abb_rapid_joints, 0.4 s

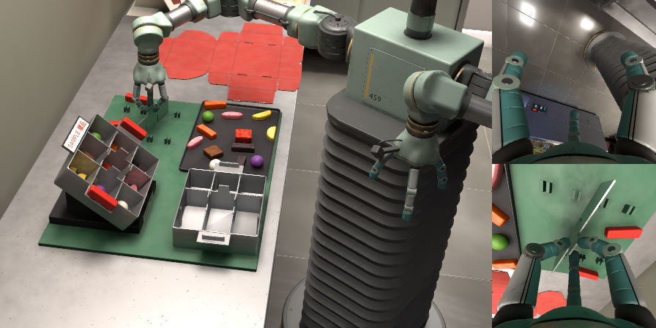R joints 82 92 -90 86 -119 98 -144, 327 -646 88, 0 0 -100, 29 -96 0, 15, tips 0 -15 147, 14 8 147, -14 8 147. L joints 116 48 -90 112 -112 127 -69, 418 233 311, 0 0 -100, 0 -100 0, 142, tips 0 82 147, 71 -41 147, -71 -41 147. Torso joints 402. Base. Camera 1588 746 1259, -63 -51 -59, -65 76 4
T_ROB_R: MoveAbsJ [82.0,92.5,-90.0,85.9,-119.1,98.3,-143.6], vmax, fine, tool0;
T_ROB_R: g_MoveTo 15.2;
T_ROB_R: Set_thumb [0.0,-14.9,146.8];
T_ROB_R: Set_index [13.8,7.9,146.8];
T_ROB_R: Set_middle [-13.7,8.2,146.8];
T_ROB_L: MoveAbsJ [115.6,48.4,-89.6,111.8,-111.7,126.8,-69.0], vmax, fine, tool0;
T_ROB_L: g_MoveTo 142.1;
T_ROB_L: Set_thumb [0.0,82.0,146.6];
T_ROB_L: Set_index [71.1,-41.1,146.5];
T_ROB_L: Set_middle [-71.1,-41.0,146.5];
Set_torso [402.0];
Set_base [0.0,0.0,0.0];

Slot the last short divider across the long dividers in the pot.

T_ROB_R: g_MoveTo 0.0;
T_ROB_R: Set_thumb [0.0,-8.7,146.8];
T_ROB_R: Set_index [6.1,3.7,147.0];
T_ROB_R: Set_middle [-6.3,3.8,147.0];
Set_base [0.1,0.1,0.0];
